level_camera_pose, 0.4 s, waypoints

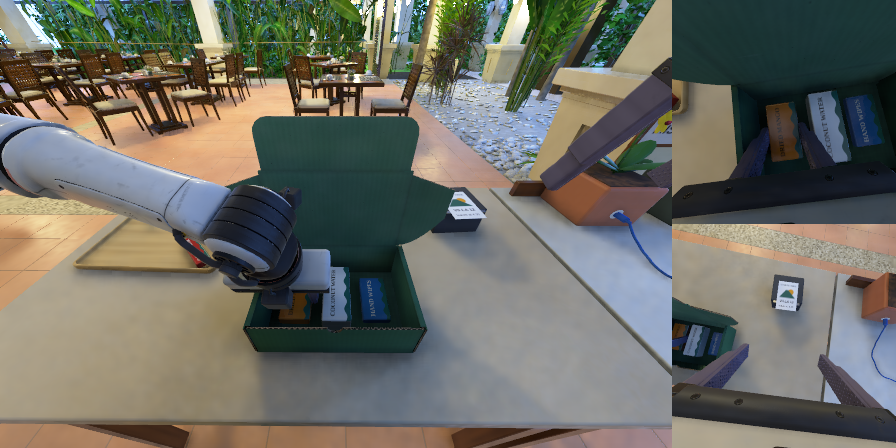R 328 126 240, -1 93 36, 100 0 4, 128. L -73 373 236, 0 94 34, 100 0 -1, 53. Base. Head 8 40. Camera 400, 0 64 77, 100 0 0
R582532310499593536600500504128 L482593309500594534600500499053 B500500500 E500500

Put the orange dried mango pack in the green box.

L482594309500594534600500499068
